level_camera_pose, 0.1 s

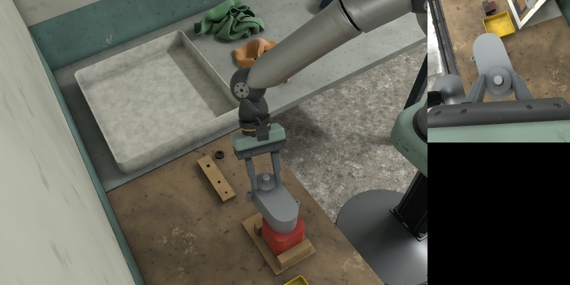R 51 788 495, 13 84 -52, -97 0 -25, 45. Camera 987, -7 79 61, 100 9 0
R513697374513584448403500475045

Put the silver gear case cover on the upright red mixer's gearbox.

R513697374514584448403500475059
